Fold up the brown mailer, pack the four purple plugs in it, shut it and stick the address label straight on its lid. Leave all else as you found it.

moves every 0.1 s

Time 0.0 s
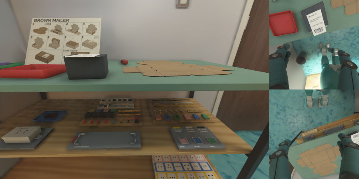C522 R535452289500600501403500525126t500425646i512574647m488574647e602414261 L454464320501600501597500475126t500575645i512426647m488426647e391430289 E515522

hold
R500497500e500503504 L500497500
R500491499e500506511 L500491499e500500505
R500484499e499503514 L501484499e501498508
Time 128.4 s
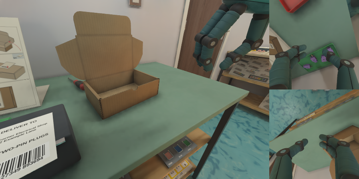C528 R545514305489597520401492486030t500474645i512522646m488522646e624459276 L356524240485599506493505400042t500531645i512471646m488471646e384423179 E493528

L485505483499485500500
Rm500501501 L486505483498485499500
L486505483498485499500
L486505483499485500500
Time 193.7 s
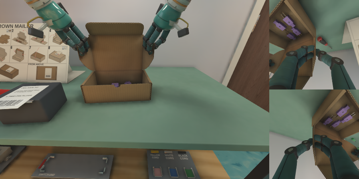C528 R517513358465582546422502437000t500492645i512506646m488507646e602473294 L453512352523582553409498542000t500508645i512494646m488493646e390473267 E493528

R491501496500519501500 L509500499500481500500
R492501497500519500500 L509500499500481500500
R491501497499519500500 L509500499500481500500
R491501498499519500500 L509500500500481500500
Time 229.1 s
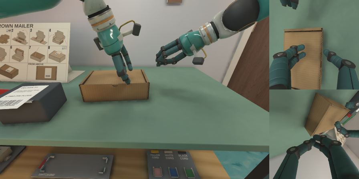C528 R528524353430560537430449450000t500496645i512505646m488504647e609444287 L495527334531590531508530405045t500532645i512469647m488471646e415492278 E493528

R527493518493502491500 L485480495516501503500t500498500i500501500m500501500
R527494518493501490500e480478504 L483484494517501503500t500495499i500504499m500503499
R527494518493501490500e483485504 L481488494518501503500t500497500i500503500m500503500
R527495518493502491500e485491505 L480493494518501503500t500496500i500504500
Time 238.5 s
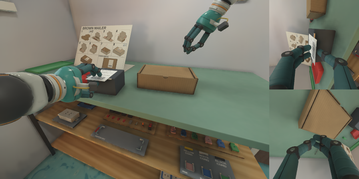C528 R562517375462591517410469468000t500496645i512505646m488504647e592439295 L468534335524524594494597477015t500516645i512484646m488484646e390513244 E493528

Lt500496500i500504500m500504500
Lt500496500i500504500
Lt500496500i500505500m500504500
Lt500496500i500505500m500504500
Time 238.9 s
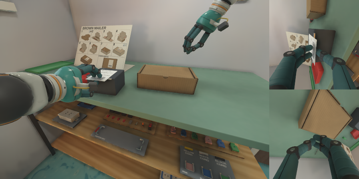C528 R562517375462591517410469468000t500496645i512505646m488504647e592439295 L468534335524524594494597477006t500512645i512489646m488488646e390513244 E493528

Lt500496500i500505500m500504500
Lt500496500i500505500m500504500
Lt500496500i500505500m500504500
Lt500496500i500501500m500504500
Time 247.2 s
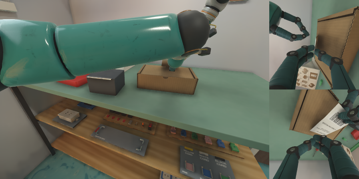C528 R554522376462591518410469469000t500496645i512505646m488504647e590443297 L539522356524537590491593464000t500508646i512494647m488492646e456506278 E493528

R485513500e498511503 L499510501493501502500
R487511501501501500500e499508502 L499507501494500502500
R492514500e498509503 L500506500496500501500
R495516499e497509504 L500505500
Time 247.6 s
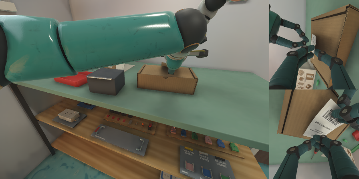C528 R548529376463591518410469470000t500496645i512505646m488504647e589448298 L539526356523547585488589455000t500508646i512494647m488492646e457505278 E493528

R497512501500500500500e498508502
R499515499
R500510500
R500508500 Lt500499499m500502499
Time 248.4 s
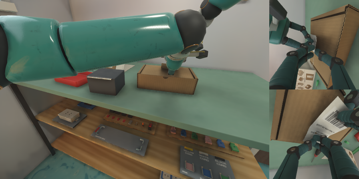C528 R547534376462591518410469470000t500498644i512504645m488503646e588451299 L539526356523547585488589455000t500510646i512493647m488492646e457505278 E493528

Lt500504500i500495500m500495500
R502507500 Lt500506499i500493500m500495500
Li500495500
Lt500504499
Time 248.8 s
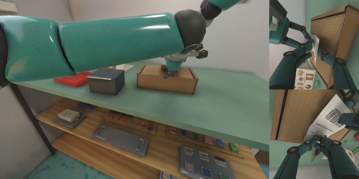C528 R547533376462591518410468470000t500498644i512504645m488503646e588451299 L539526357523547585488589455012t500516646i512487647m488486646e457505278 E493528

hold
hold
Rt500507497i500494498m500493497 Lt500499499
Rt500501500i500498500m500498499
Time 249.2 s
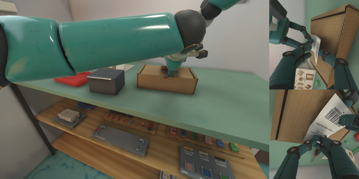C528 R547533376462591518410468470000t500498644i512504645m488503646e588451299 L539526357523546585488589455015t500518645i512486647m488485646e457505278 E493528

Rt500499500i500499501m500499500 Lt500498500
Rt500504498i500496499m500495498 L500500500t500498500
Rt500511495i500491497m500490495 L500500498t500497500
Rt500519489i500484493m500483491 L497501490
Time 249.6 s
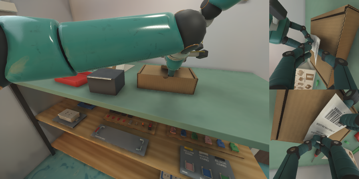C528 R547533376462591518410468470000t500498644i512505645m488503646e588451299 L539526356523546585488589455015t500518646i512486647m488485646e457505278 E493528

Rt500525483i500479489m500478487 L495501480t500499500i500505500m500504500
L495502472t500499499
L496505470t500499499i500505500m500504500e490510495
Rt500521485 L498510469499500500500i500506500m500505500
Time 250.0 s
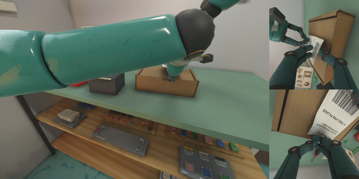C528 R547533376462591518410468470000t500502642i512503644m488501645e588451299 L537528346523546585488589455011t500517646i512490647m488489646e452510276 E493528

Rm500481489 L499515473i500506500m500505500
L501522480m500505500
Rt500519487i500482491m500483490 L502526489t500499500i500501500m500501500
Rt500513492i500487495m500488494 L503526499t500491497i500505497m500504498
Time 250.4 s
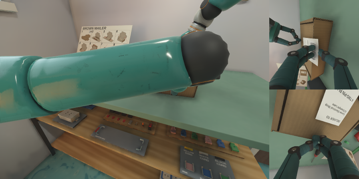C528 R547534376462591518410469470000t500502642i512503644m488501645e588451299 L537535337523547585488588455006t500517646i512495647m488493647e451516272 E493528

Rt500507495i500492497m500493496 L502525508t500487495i500510495m500507496e504503497
Rt500501499i500497500m500498499 L502526516t500494497i500509496m500506497e505499501
R501507499499501500500t500496501i500502502m500502501 L501525523t500499499i500509497m500507498
R499507492497505501500t500496501i500503502m500502501 L499523519
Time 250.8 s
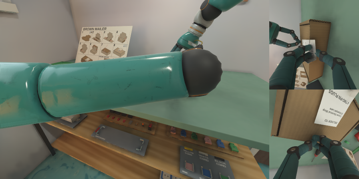C528 R547534376462591519410469470000t500498643i512503645m488502646e589452300 L540538341525543587489590459006t500509643i512486648m488486647e453516272 E493528

R497508485494509502500m500502501 L496523514
R495508482493512502500t500498500 Li500515496
R495507479493513502500
R494507475493512502500t500503499i500499501m500498499e509491494 Lt500498500i500505499m500504499
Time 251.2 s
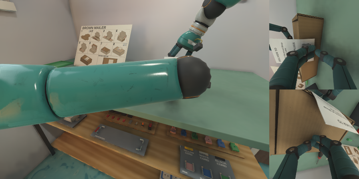C528 R545534369462591518407464489000t500497643i512503644m488502646e591445297 L538544343523547585488588455000t500511644i512496645m488495645e454516271 E493528

R494506476493512502500t500514492i500490496m500489494e510495494 Lt500501502i500500501m500500501
R497506485t500523485i500482491m500481489 Lt500499502m500501502
R499505494498502500500t500523485i500481490m500481489 Lt500498501
Rm500482489 Lt500496501i500499501
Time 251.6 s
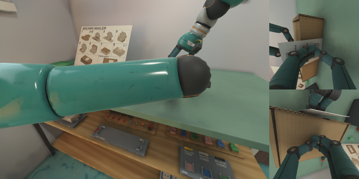C528 R543535363462591517408462501000t500501641i512502644m488500645e594443295 L538544343523547585488588455000t500510645i512497646m488495647e454516271 E493528

Lt500495500
R500500500500500500500 Lt500494497i500505498m500505497
Lt500485492i500512494m500512494
Rt500521487m500482490 Lt500479487i500518490m500518490
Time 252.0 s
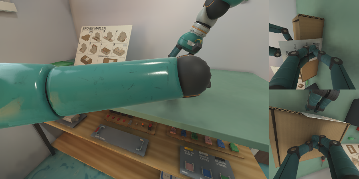C528 R543535363462591517408462501000t500501641i512501644m488500644e594443295 L538544343523547585488588454000t500505644i512498646m488498646e454516271 E493528

Rt500520487m500483490 Lt500474483i500521488m500521488
Rt500520486 Lt500476484
R500502500t500516489i500487493m500486492 Lt500481488i500515491m500515491
R501504499t500510493i500491496m500491495 Lt500490493i500508495m500508495
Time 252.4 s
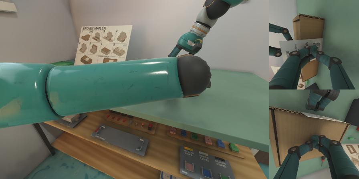C528 R543535363462591517408462501000t500501642i512502644m488500645e594443295 L538544343523547585488588455000t500501642i512501644m488501645e454516271 E493528

R500506496499501500500t500504496i500496498m500496498 Lt500496497i500504498m500504498
R498506488496506501500t500498500i500501501m500501501 Lt500501500i500499500m500500499
R496507481494511502500t500495501i500504502m500504502e505496497 Lt500504501i500497501m500497501
R495506478493512502500i500504502e508496495 L501501500i500497501m500497501
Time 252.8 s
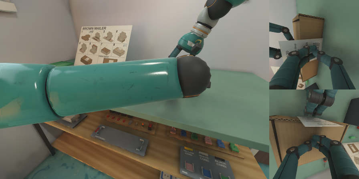C528 R543535359462591517409460511000t500498642i512503645m488502646e595442294 L538544343523547585488588454000t500504643i512498645m488498645e454516271 E493528

R494503482494509502500e506497496 Lt500503501
R494495497499501500500t500504498i500497499m500497498e503501499 L499500499
R495488513503493498500t500514492i500488494m500488493e498502501 L497500498
R497488521505489498500t500521486i500482490m500482489 L494501498
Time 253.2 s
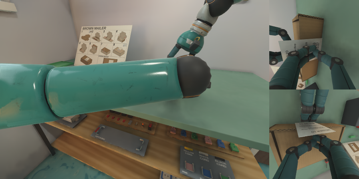C528 R540533358462591516409460514000t500499641i512503645m488501645e596441293 L538544342523547585488588454000t500505643i512498645m488498645e453516271 E493528

R497492524506487498500t500521486i500482490m500482489 L492500499i500498501
R498497526507485497500t500520487 L491501500
R499500527508485496500i500483491 L490501501
R499501526508485497500m500483491 L489501503
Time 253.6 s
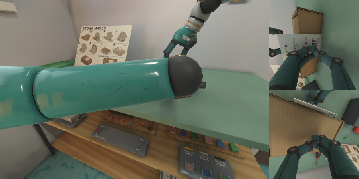C528 R539530369463591517407464490000t500502640i512502644m488500644e592447297 L534544342523547585488588454000t500506643i512497646m488497646e449517271 E493528

R498503523507487497500t500518488i500484491 L489501504t500502500
R498506519505490498500t500513492i500488494m500488494 L491501505
R497508514504492498500t500508496i500493497m500493497 L494500506t500501500
R498511508503495499500t500502498i500498499m500498499 L497500506t500499500i500501500m500501500
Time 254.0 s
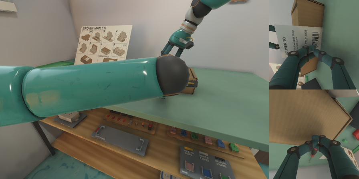C528 R538533377463591518409469472000t500501641i512502645m488500645e586455300 L530544344523547585488588454000t500507643i512496646m488497646e446517271 E493528

R498510502501500500500t500496501i500503501m500502501 L499500504t500488494i500510495m500509495
R498507492497506501500t500495502i500504502m500503502 Lt500478487i500518490m500517490
R495507483494510502500m500503501 L500501501i500517490
R494507478493512502500t500496501 Lt500488493i500511494m500510495
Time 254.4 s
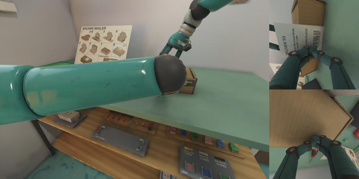C528 R537534376462591518409467476000t500498642i512503644m488502646e586454300 L530544345523547585488588455000t500502641i512499645m488499644e446516271 E493528

R494507476493513502500 Lt500495497i500506497m500505498
R495507476493513502500t500496501i500504502 Lt500501500i500501500m500500501
R495507477493513503500m500503501 Lt500505502i500497502m500497502
R495507477493513503500 Li500497501m500497501
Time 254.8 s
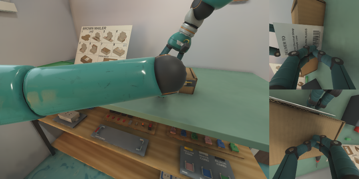C528 R535535366462591517408462500000t500498641i512504645m488502646e590448298 L530544346523547585488588455000t500505642i512498646m488498646e446517271 E493528

R494506477493513502500 Lt500503501
R494506477493513502500
R495505480494511502500 Lt500500499i500501500m500501500
R497505487496506501500t500496501 Lt500488494i500510495m500510495
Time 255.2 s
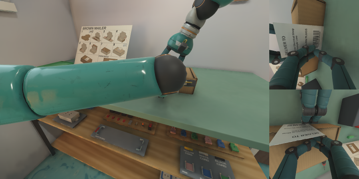C528 R532535358462591516411459519000t500497641i512506646m488503646e591442296 L530544346523547585488588455000t500507643i512496646m488496646e446516271 E493528

Rt500504499i500495499m500497499 Lt500478487i500518490m500518490
R500504497t500514492i500486493m500488493 Lt500477486i500519489m500519489
Rt500523486i500479489m500480489 Lt500485492i500513493m500513493
R502502498t500520487i500481489m500482489 L497499500t500493496i500507496m500507496
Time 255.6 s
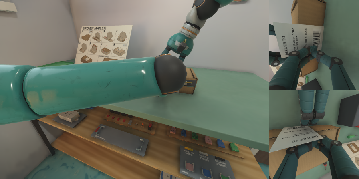C528 R532535357462591516411459521000t500501640i512504645m488502645e591442296 L530544346523547585488588454000t500501640i512500644m488500644e446516271 E493528

R504493500500499500500t500506496i500493496m500493496 L490498497t500499499i500502499m500502499
R506484502501497500500t500485504i500510501m500511501 L484496495499501500500t500505502i500497501m500497501e481498500
R508478502503494499500t500475505i500519502m500519502 L482493496498502499500t500506503i500497502m500497502e476494502
R510478500505490499500t500476505i500518502m500519502 L482490499495504498500t500506502
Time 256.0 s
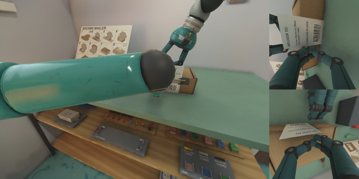C528 R534530357461591516410459516001t500492642i512510645m488509645e594440294 L524542344525548584488588454000t500504641i512497645m488497645e439516272 E493528

R512479498507486499500t500485503 L482488502491506497500i500498501m500498501
R514479497508484499500i500505501 L483484506488508496500
R513481497508484499500m500502500 L484482508487510496500t500500501i500500499m500500499
R510486496508484499500 L486482511486510496500t500497500i500502499m500502499
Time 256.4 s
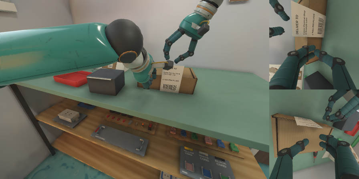C528 R540520356459589518409460490028t500477645i512522647m488522647e602437289 L517536345537559572486580442000t500508643i512496646m488496646e427508275 E493528

R506492495509484499500 L491482519486510495500t500497500
R505497495509483499500 L495484527486510495500t500498500
R504500495508483499500 L499486534486510495500i500501500m500501500
R502502494508484499500 L504489537488509496500t500499500
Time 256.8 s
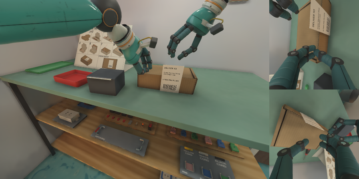C528 R542518354456588519414465462028t500477645i512522647m488522647e607438286 L514528356551568552482568429000t500507644i512496646m488496646e425494281 E493528

R501503494509484499500 L506495533491506497500
R502502494509484499500 L505502526494504497500i500502499m500502499
R502502494508484499500 L504509519
R501502494508483499500 L504511513t500498500
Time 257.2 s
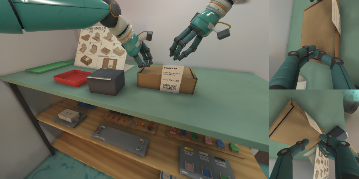C528 R543519352452586519426473438028t500477645i512522647m488522647e611441284 L517528368557570542480562424000t500507644i512497646m488497646e437490285 E493528

R502503494508483499500 L502508507
R502502494509484500500 L500503502500500500500
R501501494509484500500
R501502494508484499500
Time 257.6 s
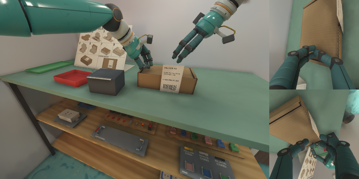C528 R543520349449584518442482421028t500477645i512522647m488522647e615444282 L517530370557570542479562424000t500506644i512497646m488497646e440490285 E493528

R502503494508484499500 L500500500
R502503494509483499500
R502502494509483499500e504502497
R501501495507486499500 L500500500
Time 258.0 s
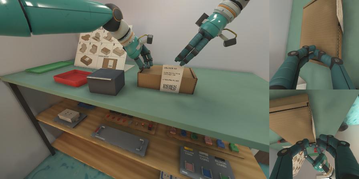C528 R544521346446582515467496406028t500477645i512522647m488522647e617446280 L517530370557570542479562424000t500506644i512497646m488497646e440490285 E493528

R500501497504492499500
hold
R500500500
hold
R499503501t500504501i500494500m500495500 L500501500
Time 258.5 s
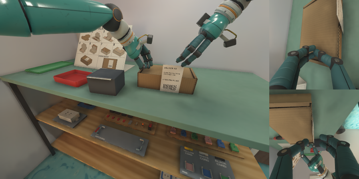C528 R544521346445582514474499404028t500477645i512522647m488522647e618446280 L517530370557570542479562424000t500506644i512497646m488497646e440490285 E493528

R496512502500501501500 L501504501t500499500m500502500
R493520503501501501500t500505500m500495500 L501506502500501500500
R493521503i500498499m500498499 L501507502
R495516503501501500500i500499500m500499500 L501507502
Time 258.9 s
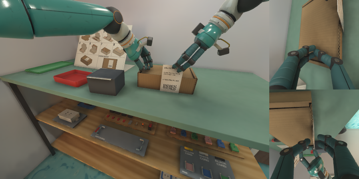C528 R542528347445582515473500404018t500482646i512517647m488517646e616450283 L517532371557570542479562425000t500506644i512497646m488497647e441491285 E493528

R498508502t500505500i500495500m500495500 L501507501
R500503500m500496500 L501509501i500503500m500504499
Rt500505500i500495500m500495500 L500509501499501501500
Rt500505500i500495500m500495500
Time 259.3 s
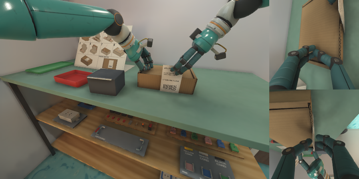C528 R541530347445582516472500404009t500486646i512512647m488513646e615451284 L518533372558570542479563425000t500505644i512496647m488496647e443491285 E493528

Rt500505500i500495500
Rt500505500i500495500m500495500
Rt500505500i500494500m500495500
Rt500504500m500495500
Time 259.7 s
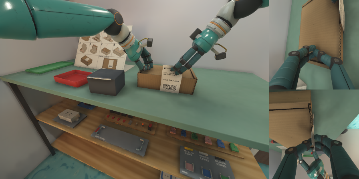C528 R541530347445582516472500404000t500492646i512507647m488508647e615451284 L518532372558570542478563425000t500505644i512497647m488496647e443491285 E493528

Rt500503499i500498499m500498499
Ri500498498
hold
hold
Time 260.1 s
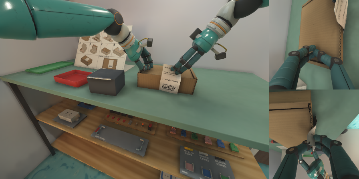C528 R541530347445582516472500404000t500493646i512506646m488507646e615451284 L518532372558570542478563425000t500505644i512497647m488496647e443491285 E493528

R501501503
hold
hold
Ri500499500
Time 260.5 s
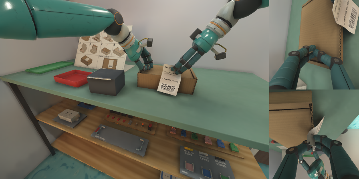C528 R541530347445582516472500404000t500493646i512506646m488507646e615451284 L518532372558570542478563425000t500505644i512497647m488496647e443491285 E493528

hold
hold
R499501499i500497499
R498501496
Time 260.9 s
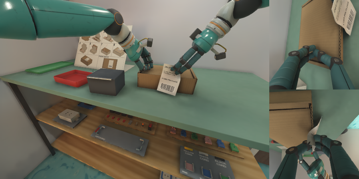C528 R541530347445582516472500404000t500493646i512506647m488507646e615451284 L518532372558570542478563425000t500505644i512497647m488496647e443491285 E493528

R498502494
R498502493m500498500
R498502493
R498501493i500498500
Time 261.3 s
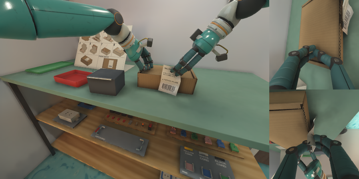C528 R540530344445582517472501404000t500493646i512506647m488507647e616450283 L518532372558570542478563425000t500505644i512497647m488496647e443491285 E493528

R498500493m500498499
R498497494
R498493496t500503499i500498499
R498489497
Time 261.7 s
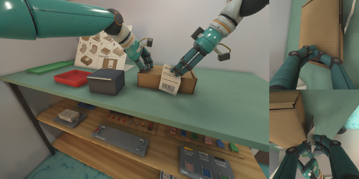C528 R539529341445582517472501404000t500493646i512506647m488506646e617448282 L518532372558570542478563425000t500505644i512497647m488496647e443491285 E493528

R499484499
R499480501
R499478502
R500476504
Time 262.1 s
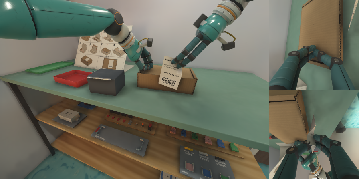C528 R539520340445582517472501404000t500493646i512506647m488506646e618444279 L518532372558570542478563425000t500505644i512497647m488497647e443491285 E493528

R500475506499500500500
R500476508
R501481510
R502488513
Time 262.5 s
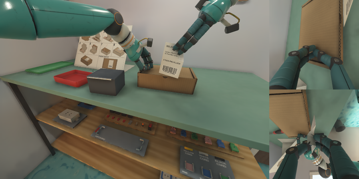C528 R539510343445582516472500404000t500493646i512506647m488506646e618442279 L518532372558570542478563425000t500505644i512497647m488497647e443491285 E493528

R503494516
R504498519
R505500520
R505501520e491502509
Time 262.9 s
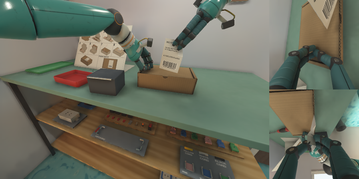C528 R540508350445582516472500404000t500493646i512506647m488506646e615443282 L518532372558570542478563425000t500505644i512497647m488497647e443491285 E493528

R503501514
hold
R501501502
hold
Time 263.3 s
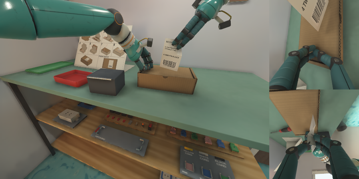C528 R541508354445582516472500404000t500493646i512506647m488506646e613443283 L518532372558570542478563425000t500505644i512497647m488497647e443491285 E493528

hold
hold
R500500503499494499500 L501502499
R500499505498489497500 L501495498e496494502
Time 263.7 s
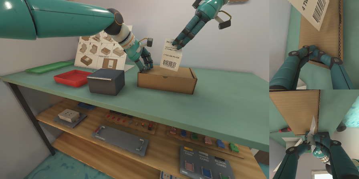C528 R541508354445582514475500403000t500493646i512506647m488506646e612443284 L518532371557570542478562425000t500505644i512497647m488496647e443491285 E493528

R500498505497487497500 L502490495e492493502
R500497504497487497500 L502488491i500501499m500500499e490495500
R499497503497487497500 L503491486t500499500m500500499
R500498503498488497500 L503495485
